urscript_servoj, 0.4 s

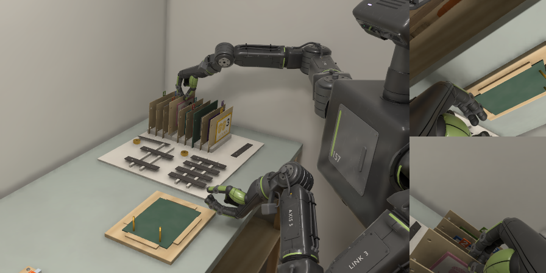R joints 81 108 -83 95 65 -47 38, 361 -689 1004, 14 -12 -98, 76 -62 18, 0, tips 16 42 123, 24 54 125, 6 54 125, -10 41 58, -21 41 53. L joints 40 6 -82 124 -1 -87 -118, 359 -145 942, 83 -56 0, 6 10 99, 14, tips 15 -32 124, 23 -61 126, 6 -62 125, -10 -40 66, -21 -39 59. Torso joints 416. Base. Camera 567 738 1528, -18 -89 -42, -98 17 7
servoj([1.4140, 1.8816, -1.4556, 1.6629, 1.1382, -0.8187, 0.6662]) # right
rq_move(255) # right
set_thumb([0.016, 0.042, 0.123]) # right
set_index([0.024, 0.054, 0.125]) # right
set_middle([0.006, 0.054, 0.125]) # right
set_ring([-0.010, 0.041, 0.058]) # right
set_little([-0.021, 0.041, 0.053]) # right
servoj([0.6923, 0.1000, -1.4258, 2.1600, -0.0119, -1.5147, -2.0510]) # left
rq_move(218) # left
set_thumb([0.015, -0.032, 0.124]) # left
set_index([0.023, -0.061, 0.126]) # left
set_middle([0.006, -0.062, 0.125]) # left
set_ring([-0.010, -0.040, 0.066]) # left
set_little([-0.021, -0.039, 0.059]) # left
set_torso([0.416])
set_base([0.000, 0.000, 0.0000])

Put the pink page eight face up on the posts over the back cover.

servoj([1.4832, 1.7154, -1.3572, 1.7765, 1.0078, -1.1013, 0.8596]) # right
set_thumb([0.017, 0.056, 0.117]) # right
set_index([0.023, 0.047, 0.123]) # right
set_middle([0.005, 0.046, 0.121]) # right
set_ring([-0.010, 0.042, 0.056]) # right
set_little([-0.021, 0.042, 0.051]) # right
servoj([0.6917, 0.1003, -1.4265, 2.1593, -0.0128, -1.5136, -2.0507]) # left
rq_move(217) # left
set_index([0.023, -0.060, 0.125]) # left
set_base([0.000, 0.000, 0.0002])
